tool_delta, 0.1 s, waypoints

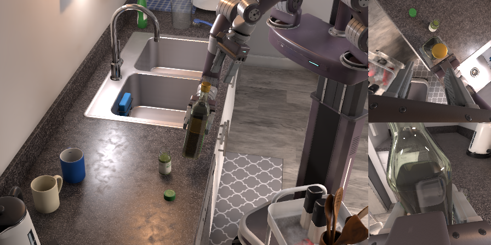R 64 1028 1449, -23 22 -95, -97 -14 20, 66. L 138 831 1469, -34 93 -11, -54 -10 83, 55. Camera 1189, 1 57 82, 100 -2 0

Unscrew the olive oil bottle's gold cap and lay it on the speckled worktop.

R493498486518506483490 L496517509501493504500
